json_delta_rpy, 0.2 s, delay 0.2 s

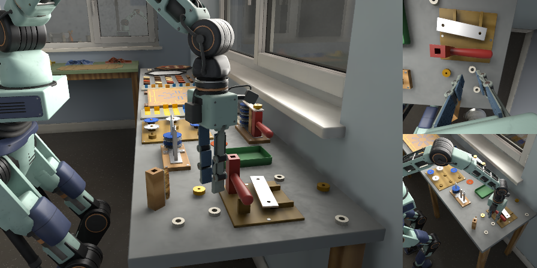R 484 -390 73, 0 0 -100, 34 -94 0, 36. Base. Camera 366 -1000 384, 15 93 -33, 99 -16 -1

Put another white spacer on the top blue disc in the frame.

{"arm": {"position": {"x": -0.2, "y": -0.5, "z": -4.6}, "rotation": {"roll": 0.0, "pitch": 0.0, "yaw": -0.6}}}
